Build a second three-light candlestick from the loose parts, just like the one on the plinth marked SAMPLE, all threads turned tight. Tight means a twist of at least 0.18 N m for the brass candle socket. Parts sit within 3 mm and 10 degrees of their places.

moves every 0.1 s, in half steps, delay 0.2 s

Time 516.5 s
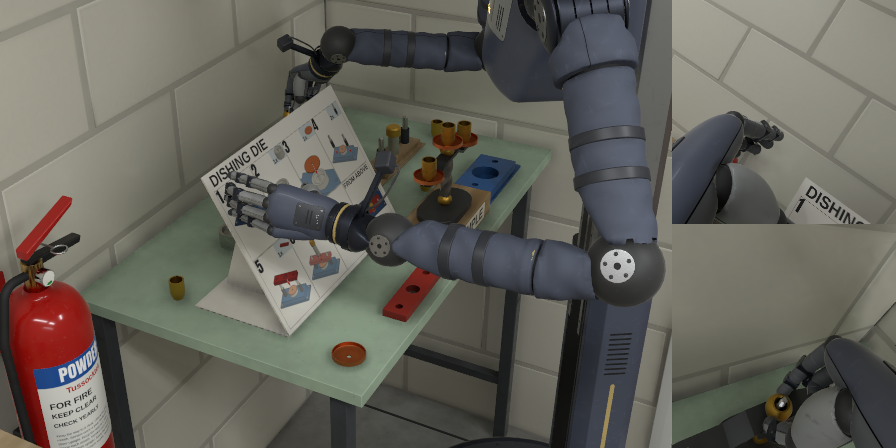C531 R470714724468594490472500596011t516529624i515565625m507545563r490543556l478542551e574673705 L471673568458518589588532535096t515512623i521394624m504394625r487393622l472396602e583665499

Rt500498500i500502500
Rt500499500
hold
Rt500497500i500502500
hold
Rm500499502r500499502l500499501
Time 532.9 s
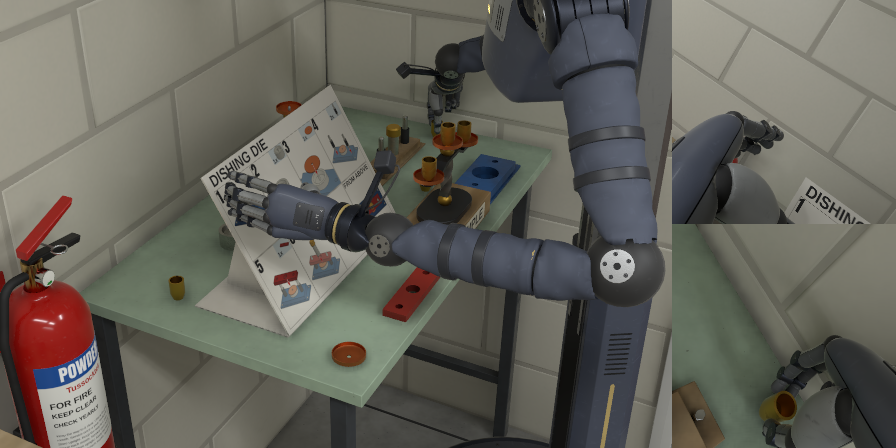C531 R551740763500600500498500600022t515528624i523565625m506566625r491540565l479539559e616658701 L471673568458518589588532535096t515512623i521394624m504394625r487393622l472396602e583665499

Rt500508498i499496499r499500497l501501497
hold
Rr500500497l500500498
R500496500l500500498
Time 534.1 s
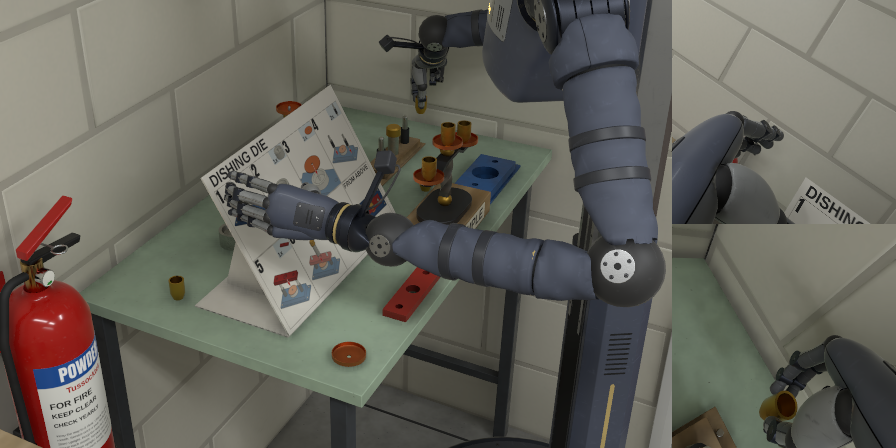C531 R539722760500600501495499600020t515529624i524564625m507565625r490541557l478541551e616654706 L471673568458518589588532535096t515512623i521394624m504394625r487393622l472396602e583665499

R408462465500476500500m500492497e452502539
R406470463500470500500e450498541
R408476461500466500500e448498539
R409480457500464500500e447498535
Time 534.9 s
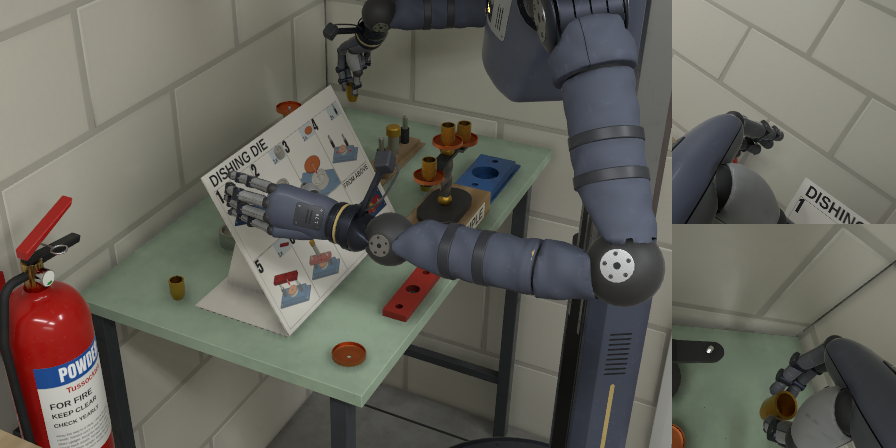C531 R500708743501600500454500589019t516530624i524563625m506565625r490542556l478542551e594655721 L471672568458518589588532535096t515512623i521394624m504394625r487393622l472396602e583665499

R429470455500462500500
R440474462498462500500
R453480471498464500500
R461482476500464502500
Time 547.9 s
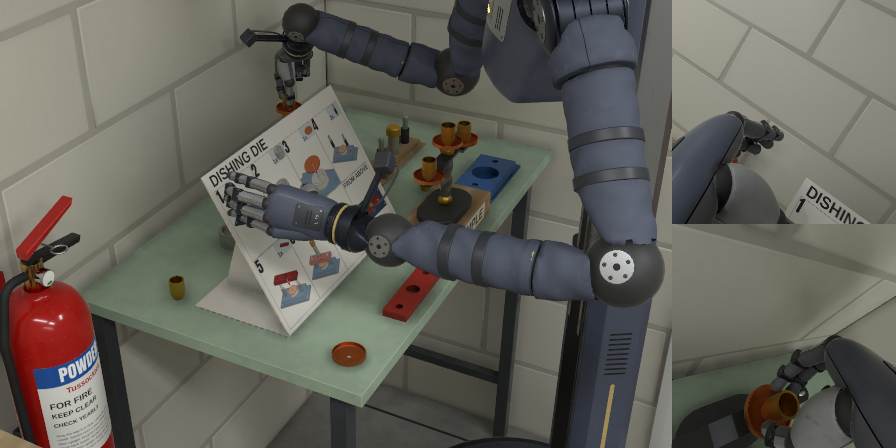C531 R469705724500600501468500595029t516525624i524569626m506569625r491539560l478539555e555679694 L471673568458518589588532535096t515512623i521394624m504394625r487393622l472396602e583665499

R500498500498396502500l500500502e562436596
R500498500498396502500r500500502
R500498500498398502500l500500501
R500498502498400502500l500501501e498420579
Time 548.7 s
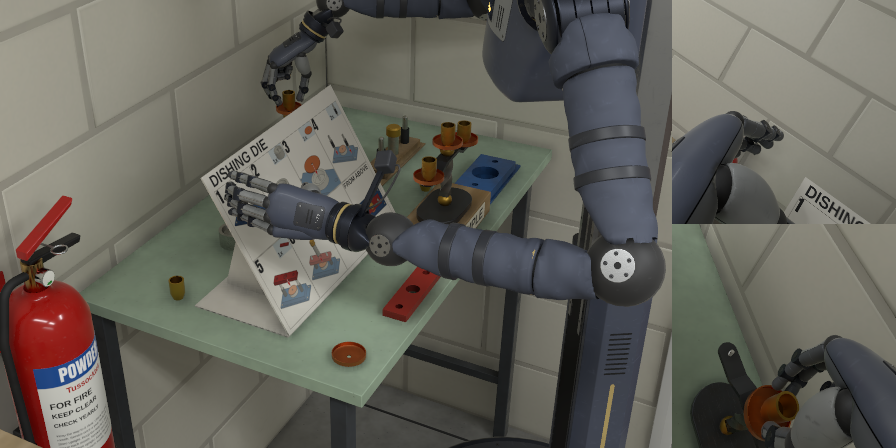C531 R470705724501600501404501472030t515524624i523570626m506569625r490540566l478539559e571652730 L471672568458518589588532535096t515512623i521394624m504394625r487393622l472396602e583665499

Rt500501500i500494500m500495500
R500498500498506500500t500499499i500495500m500495500
R498500500500538500500t500508498i500498499m500498499
R498500500500572500500t500513497i500497498m500497498r500501498l501500498e544532475
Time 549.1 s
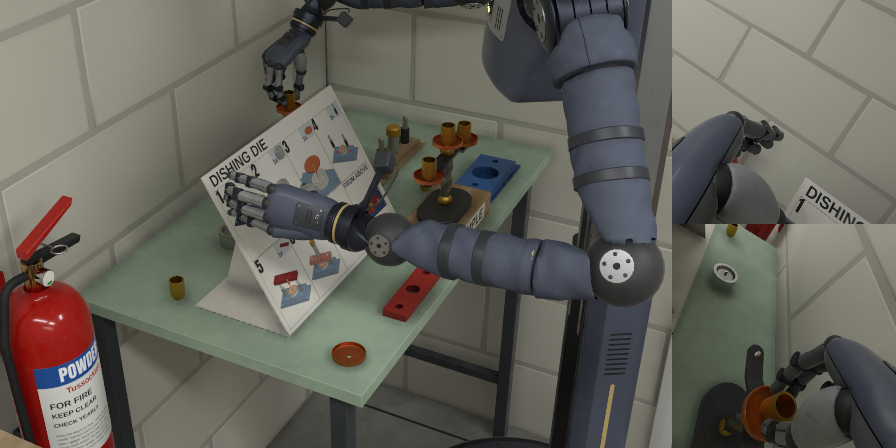C531 R469705724500600501424500435022t516527626i523564626m506565626r490540566l478539559e564649732 L471673568458518589588532535096t515512623i521394624m504394625r487393622l472396602e583665499

R502500498500592500500t501514497r500500497e548554455
R500498498500600500500t502513497i499497499l501500497
R498498498500602500500t504513497i499495499m500496498r500500497e513570432
R496498498500604502500i499494499m500495498r500500497l501500498
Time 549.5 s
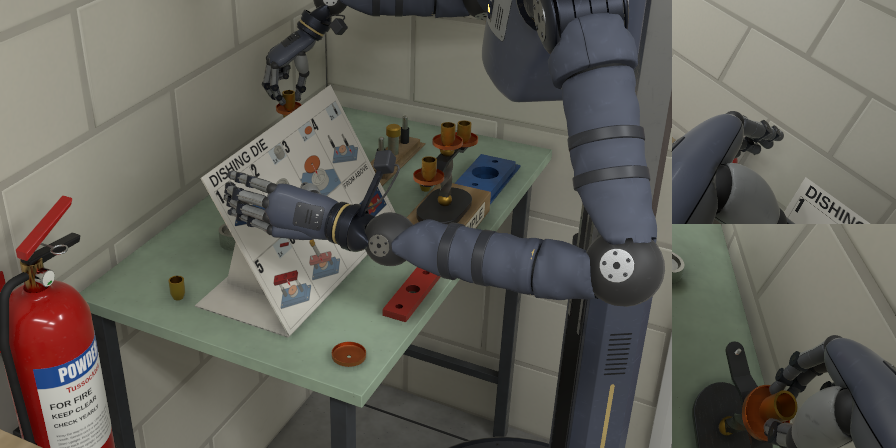C531 R470705724500600500403500476020t513529624i524563625m506564625r490540564l479539558e571655727 L471672568458518589588532535096t515512623i521394624m504394625r487393622l472396602e583665499

R496498498502604502500r500500497l500500498
R498498498502604500500r500500497l500500498
R498498498502606500500
R496498498502606500500t504512497r500501497l500501498
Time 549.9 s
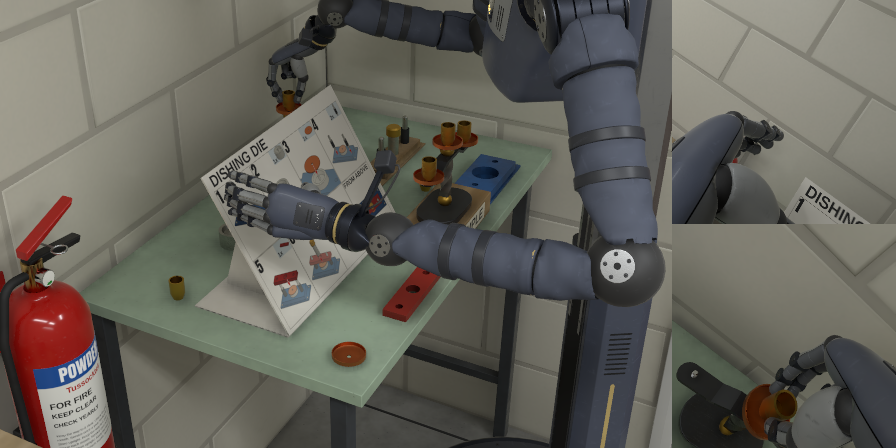C531 R470705724500600500413500549019t514529624i524563625m506564625r490540561l479539555e570670711 L471672568458518589588532535096t515512623i521394624m504394625r487393622l472396602e583665499

R496498498500606500500
R498498498500606498500
R498498498502594498500t502508498i499496499m500497499e408496447
R496498498502564498500t500501500i500499500m500499500r500500501
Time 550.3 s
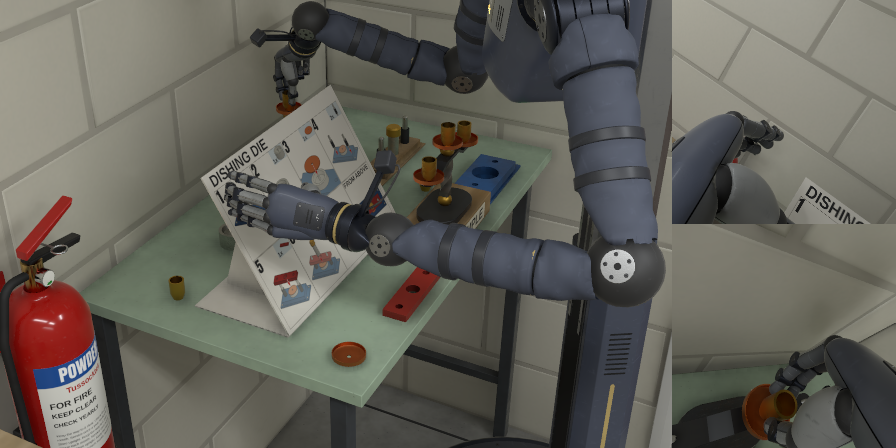C531 R470705724499600500472500596019t514529624i524563625m506564625r490541558l479540553e554679692 L471672568458518589588532535096t515512623i521394624m504394625r487393622l472396602e583665499

R498498498500530498500t500499500i500501500m500501500l500500501
R500498498500500500500t501497500i500503500m500502500
R500498498500468500500t501496500i500504500m500503500
R500500500500432500500t500496500i500505500m500504500r500499501l500499501
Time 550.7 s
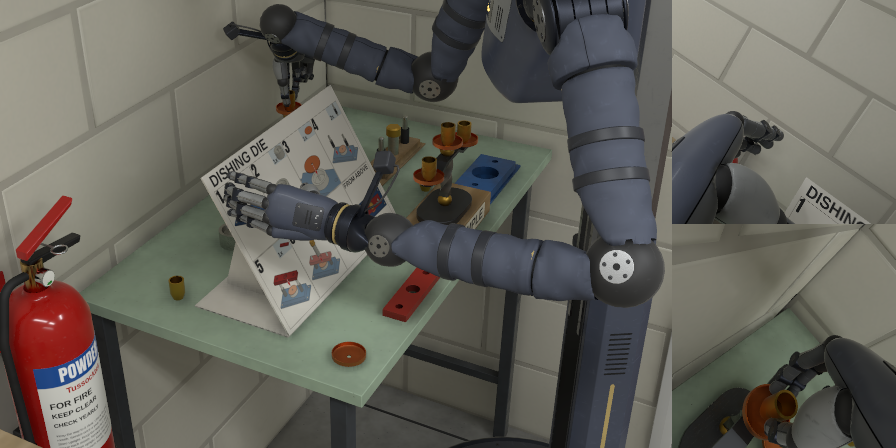C531 R469705724500600500520500598021t514528625i524564626m506565625r490541558l478540553e541678684 L471673568458518589588532535096t515512623i521394624m504394625r487393622l472396602e583665499

R500500502500406500500t500497500m500504500r500500502l500500502
R502500502500398500500r500500502l500500503e594488573
R502500500500396500500m500501500r500501504l500500503
R500500500500394500500m500499500r500500504
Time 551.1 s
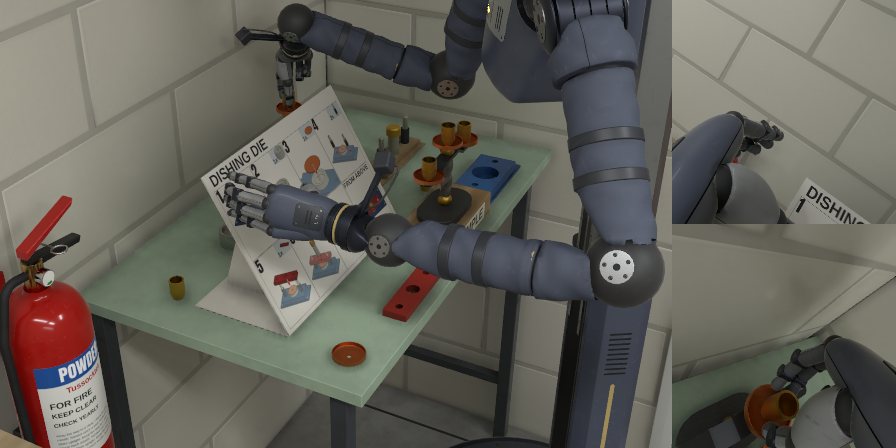C531 R469705724500600500477500597030t514524625i524570626m506570625r490540560l478540554e552679691 L471673568458518589588532535096t515512623i521394624m504394625r487393622l472396602e583665499

R500500500498394500500l500500502
R500498500498396500500r500500502
R500498500498398502500r500500502
R500498502498398502500l501499502
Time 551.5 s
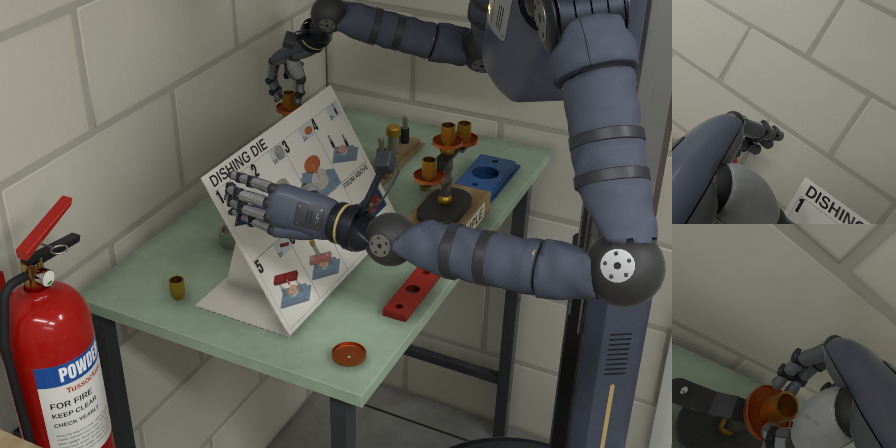C531 R469705724501600501415500553031t514523625i524570626m506570625r490540564l478540557e569672709 L471672568458518589588532535096t515512623i521394624m504394625r487393622l472396602e583665499

R500498504498400500500e488422576
R498498504498402500500
R496498502498408502500t501506500i499494500m500495500
R498496502498432502500
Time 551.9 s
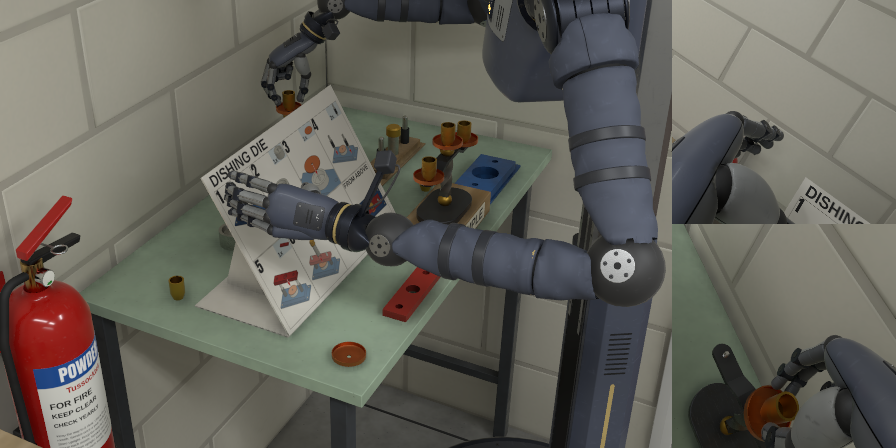C531 R470705724501600501402501480031t514523625i524570626m506570625r490540566l479539559e571655727 L471672568458518589588532535096t515512623i521394624m504394625r487393622l472396602e583665499

R500496500498464500500i500493500m500495500
R500498500498496500500t499500500i500494500m500495500
R500498500500524500500t499504499i500498500m500499500
R500500498500558500500t500509498i499497499m500498499r500500499l500500498e538530478
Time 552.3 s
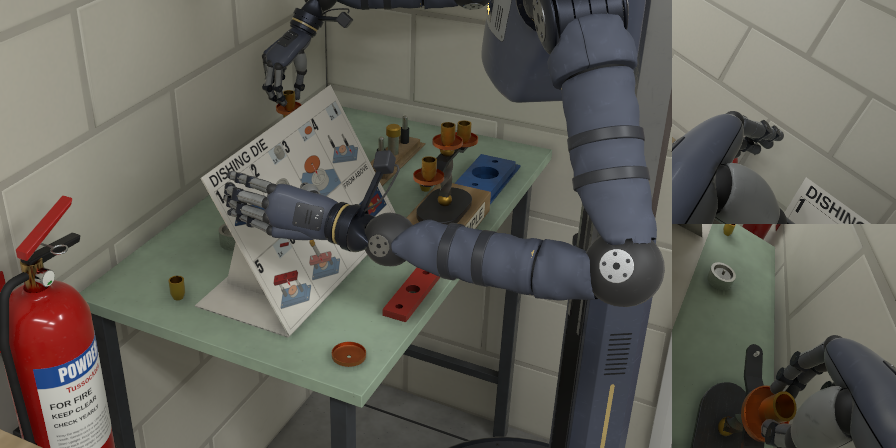C531 R469705724500600500423500436023t516526625i524564626m506565625r490540566l479539560e564649732 L471673568458519589588532535096t515512623i521394624m504394625r487393622l472396602e583665499

R500502500500586500500t501513497i499497498m500497498r500500497e546552457
R500500500500598500500t502511497l501500497e539560448
R500498498500600500500t503511497i499496498r500500497
R498498498500602502500t503511497i499495498m500495498r500500497l501501497e500574422
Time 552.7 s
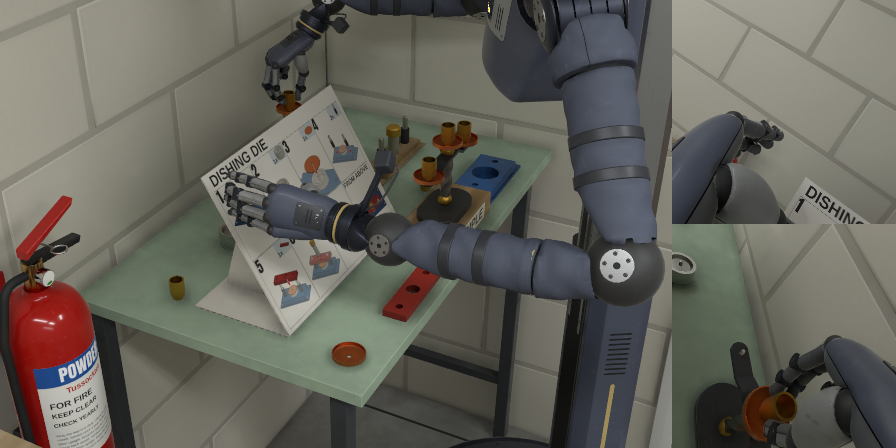C531 R469705724500600500405500469020t514528625i523562626m506563625r491540565l479539558e570655727 L471672568458518589588532535096t515512623i521394624m504394625r487393622l472396602e583665499

R498498498502604500500
R498498498502606500500r499500497l500500498
R498498498502606500500r499500497l500500498
R498498498502606500500
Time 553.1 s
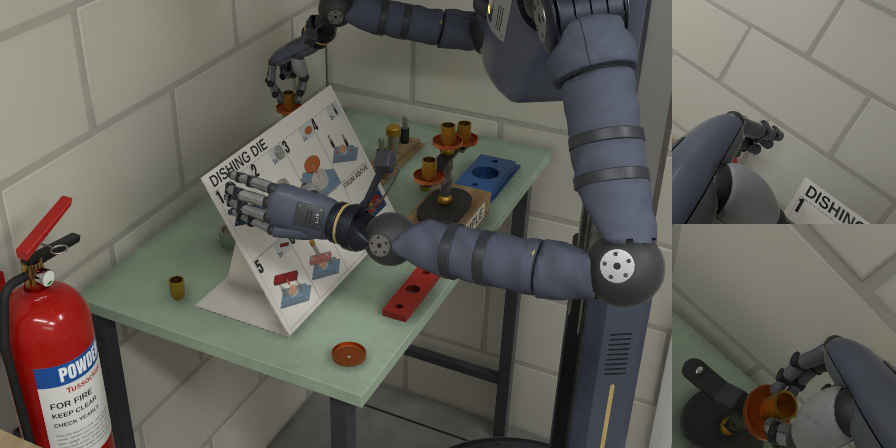C531 R469705724500600500409500542019t514529624i523563625m507564625r491540561l479540555e571670712 L471672568458518589588532535096t515512623i521394624m504394625r487393622l472396602e583665499

R498498498500606500500t503510497r500501497l500501498
R498498498500606500500
R498498498502602498500t503508498m499496498r500501499e403498439
R498496498502576498500t501503500i500498500m500499500r500500501
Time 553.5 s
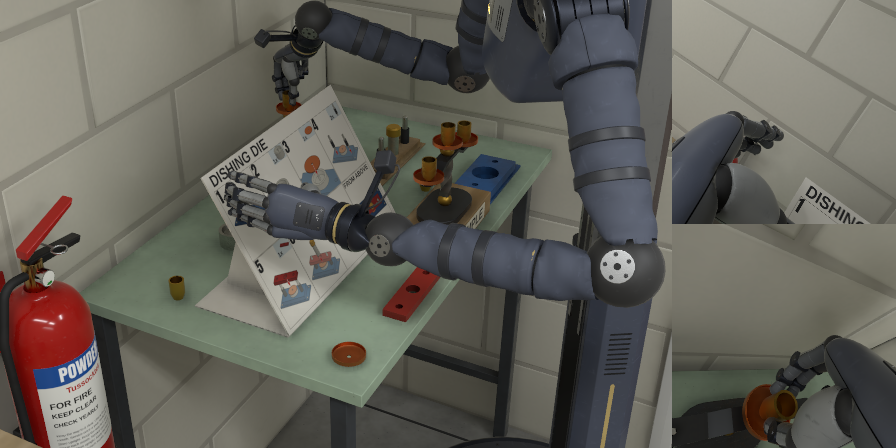C531 R469705724499600500465500594019t515529624i523563625m507564625r490540558l479540553e556679692 L471672568458518589588532535096t515512623i521394624m504394625r487393622l472396602e583665499

R498496498500546498500t500499500i500501500m500501500r500499501l500499501
R500498498500522498500t500498500i500502500m501502500
Rt500497500i500503500m500503500
Rt500497500i500503500
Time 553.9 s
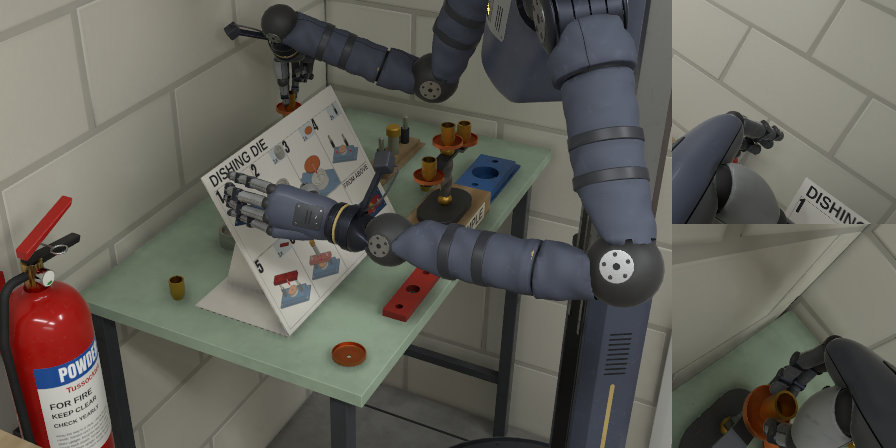C531 R469705724499600500520500598021t515528624i524564625m506565625r490541558l479540552e541679683 L471673568458519589588532535096t515512623i521394624m504394625r487393622l472396602e583665499

Rm500502500
R500500500500498500500i500502500m500502500r500500501l501500501
R500500500500490500500i500502500r500500502
R500498502500476500500r500501505l500500502
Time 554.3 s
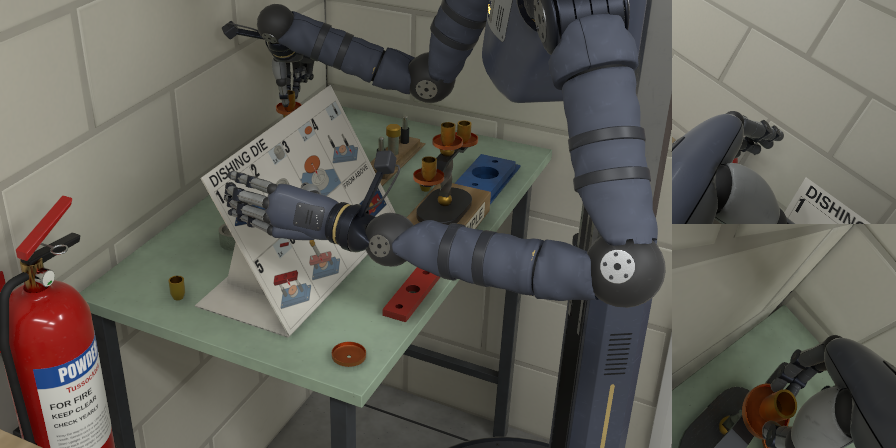C531 R469704724500600500524500597028t515525624i524567625m506568625r490540558l478540553e540678682 L471673568458518589588532535096t515512623i521394624m504394625r487393622l472396602e583665499

R500498502500444500500r500500504l500500504
R500500502500414500500i500501500r500499503
R502500500500400500500r500500502l500500503e595496567
R502500500498396500500r500500502
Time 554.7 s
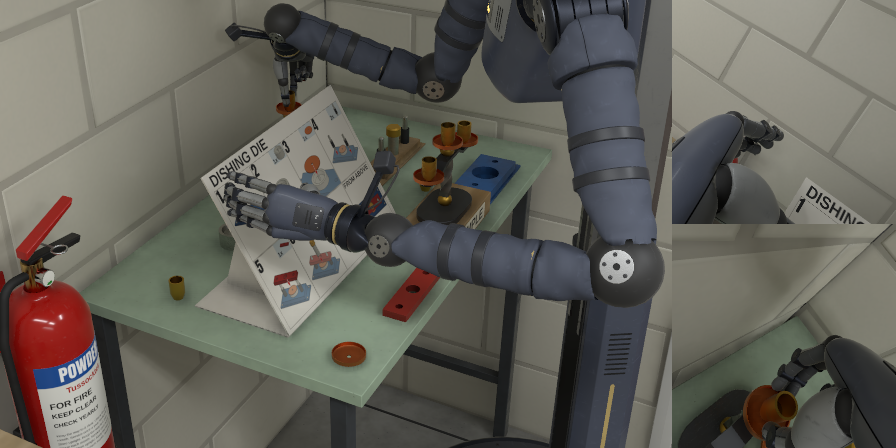C531 R469704724500600500502500600030t514524624i524569625m507569625r490540562l478540555e545679685 L471673568458518589588532535096t515512623i521394624m504394625r487393622l472396602e583665499

R502500500498394500500l500500502
R500500500498394502500r500500502
R500498500498396502500
R500498500498396502500
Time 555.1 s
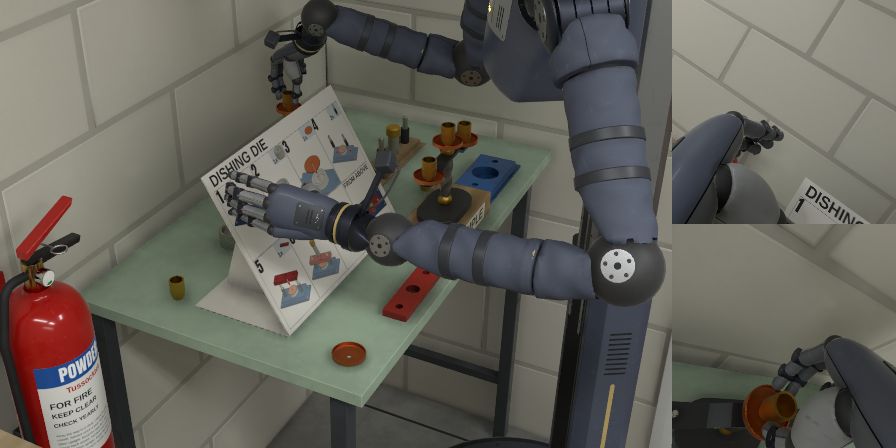C531 R469705724501600500433500574030t515524624i524570625m507569625r490540565l478539559e564676701 L471672568458518589588532535096t515512623i521394624m504394625r487393622l472396602e583665499

R500498500498396502500
R500498502498396500500
R498498502498398500500e472432563
R498498502498402502500t500502500i500498500m500497500
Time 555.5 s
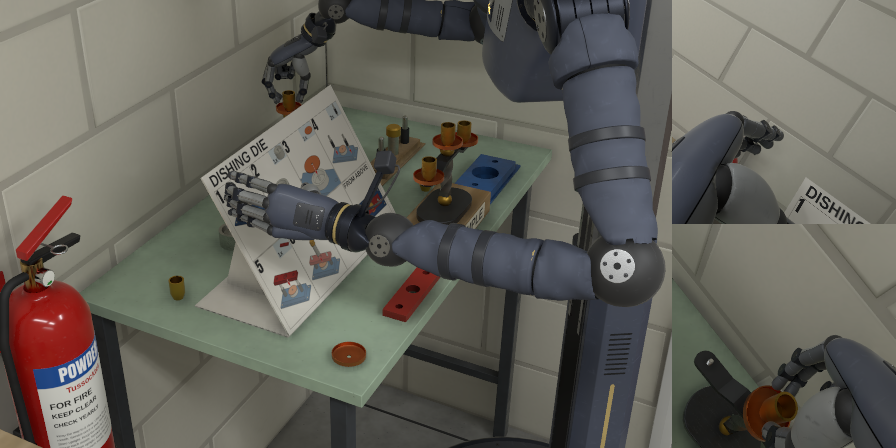C531 R469705724501600501400501505030t515524624i524570625m507569625r490540566l478540559e573662721 L471672568458518589588532535096t515512623i521394624m504394625r487393622l472396602e583665499

R498498500498424502500t500504500i500490500m500495500
R498498500498454500500i500496500m500495500
R500498500498488500500t500499500i500495500m500495500
R500498500498514500500t500501500i500499500m500499500
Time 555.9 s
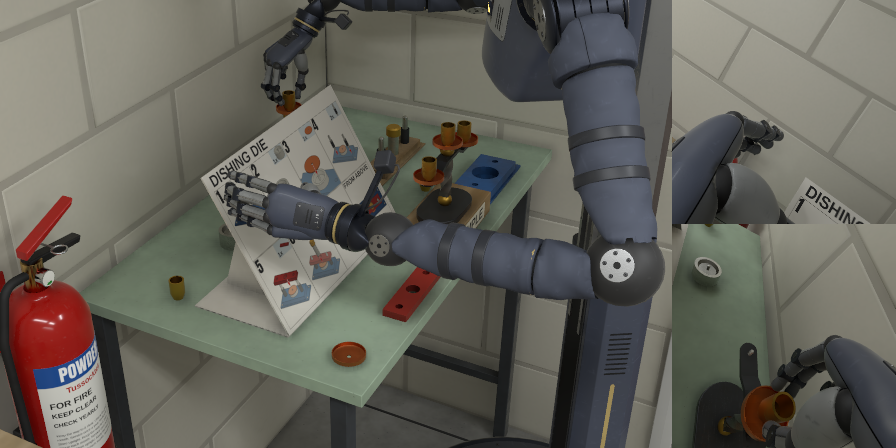C531 R469704724500600501419501441026t515525624i524567625m507567625r490540566l478540559e565651731 L471673568458519589588532535096t515512623i521394624m504394625r487393622l472396602e583665499

R502500500500548500500t501506499i500497499m500499499r500500499l501500499
R502502500500578500500r500500497l501500497e547520485
R502500498500590500500t501506499m500499499
R500498500500594500500t501506498i499497499m500498499r500500497e529552453
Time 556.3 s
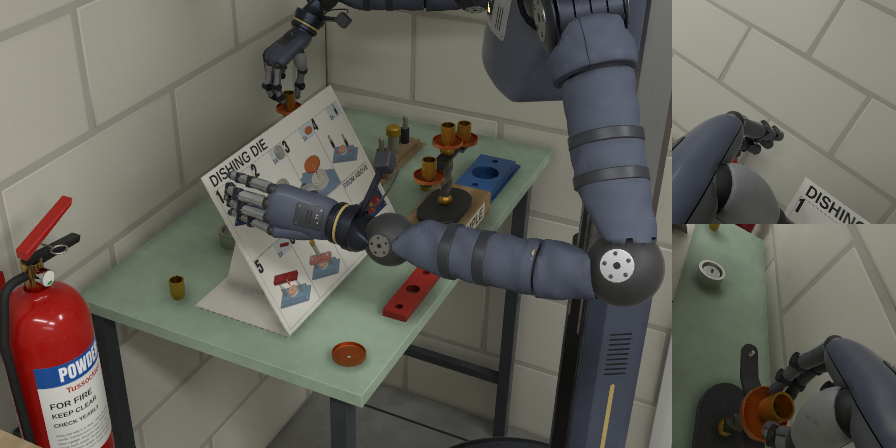C531 R469704724500600500414500449022t515526624i524563625m507564625r490540566l479540559e566651731 L471673568458518589588532535096t515512623i521394624m504394625r487393622l472396602e583665499

R498500500500596502500t501507498i499496499m499496498r500500497l500500498
R498500500502600502500t501507498i499495499m499495498r500500497l500500498
R498498500502604500500t502509498r500500497l500500498
R498498500502606498500i499495499m500495499r500500497l500501498
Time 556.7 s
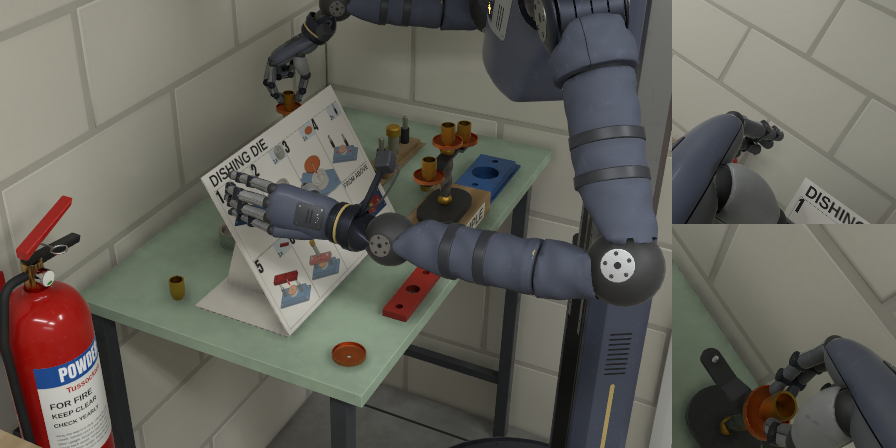C531 R469705724500600499401500515020t514528624i524563625m506564625r490540562l479540556e573661721 L471672568458518589588532535096t515512623i521394624m504394625r487393622l472396602e583665499

R498498500502606498500t501510498l500501498
R500498500502606500500r500501498l500501498
R500498500500604500500
R500500500500604498500e401510432
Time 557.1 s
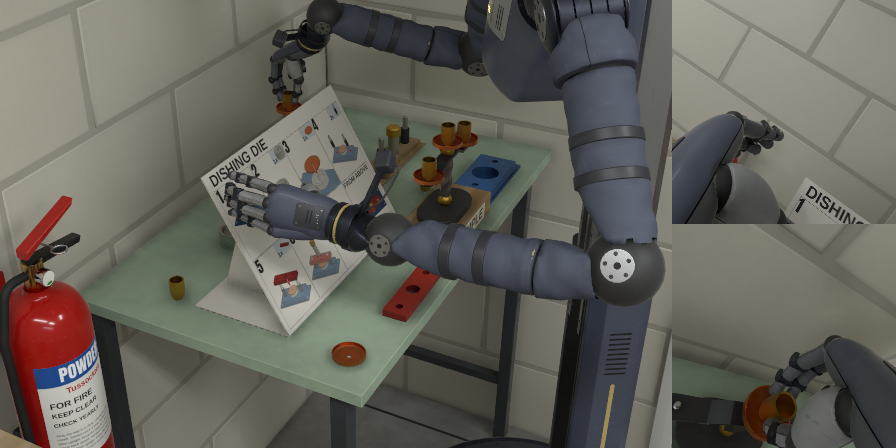C531 R469704724500600500440500580020t515528624i524562625m506563625r491540559l479540553e563675702 L471673568458518589588532535096t515512623i521394624m504394625r487393622l472396602e583665499

R500498498500590498500t501506499i499497499m500497499
R500498498502560498500t500501500i500499500m500499500
R500498498500528498500t500498500i500501500m500501500
R500498498500498498500t501497500i500503500m500502500
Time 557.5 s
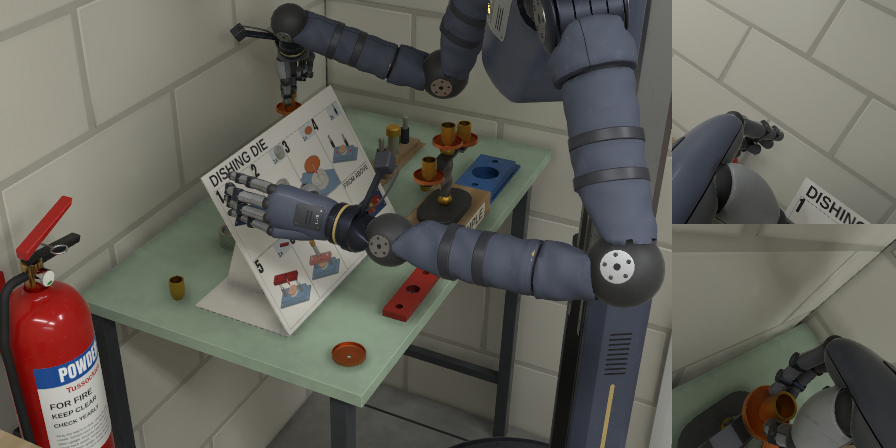C531 R469704724499600500509500600020t514528624i524562625m506564625r491541558l478541552e545679687 L471673568458518589588532535096t515512623i521394624m504394625r487393622l472396602e583665499

R500500498500464498500t501496500i500504500m500504500
R500500500500428498500
R502500500500404498500t500499500i500502500e589496565
R502500500500396500500i500503500m500502500r500500502l500499502
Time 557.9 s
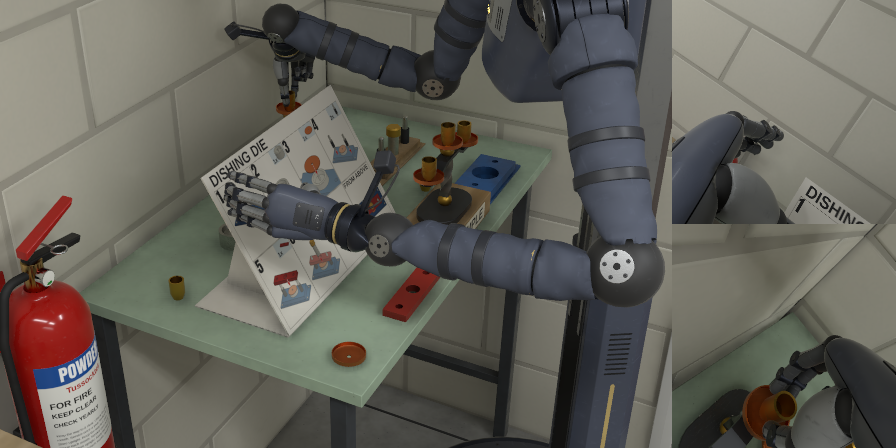C531 R469704724500600500509500600026t515525624i524565625m506566625r491541558l478541552e544679687 L471673568458518589588532535096t515512623i521394624m504394625r487393622l472396602e583665499

R502500500498396500500r499501504
R500500500498396500500r499500505l500499505
R500498500498394502500e566442596
R500498500498394502500r500500502l501499504
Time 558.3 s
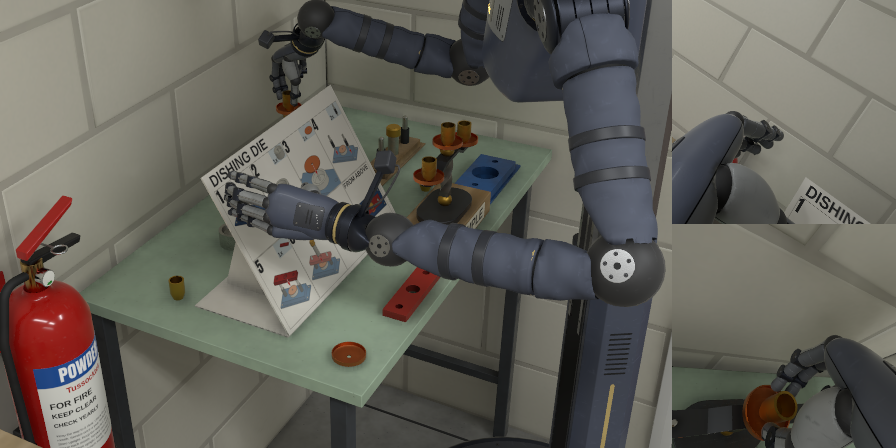C531 R469705724501600500440500580030t515524624i524569625m506569625r490541559l478540554e562676701 L471672568458518589588532535096t515512623i521394624m504394625r487393622l472396602e583665499

R500500502498396500500r500500502
R500500502498400500500r500500502
R500498502498402502500r500500502l500500501e485426566
R498498502498404502500r500500502
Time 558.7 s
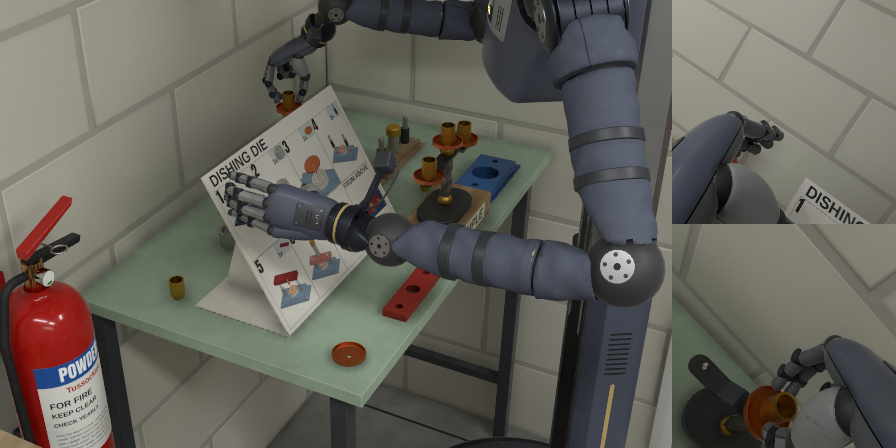C531 R469705724501600501401501515031t515524624i524569625m506570625r490541564l479539558e573661722 L471672568458518589588532535096t515512623i521394624m504394625r487393622l472396602e583665499

R496496502498410502500t500505500i500495500m500495500
R498496502498434500500
R500498500498464500500i500495500m500495500
R500500500498496500500t500499500i500495500m500495500
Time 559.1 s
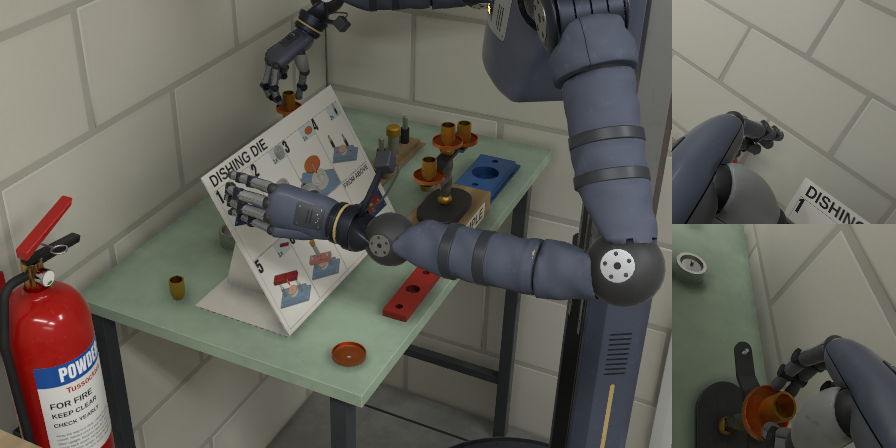C531 R469705724500600501415501447029t515525624i524568625m506569625r490541566l479539559e566649732 L471672568458518589588532535096t515512623i521394624m504394625r487393622l472396602e583665499

R500500500500526500500t500503499i499499499m500499499
R500500498500560500500t501508498i499498499m500498499r500500498l500500499e540528480
R500500498500586500500t501513497i499496498m500497498r500500497l501500497e548552461
R500500500500598500500e541560450
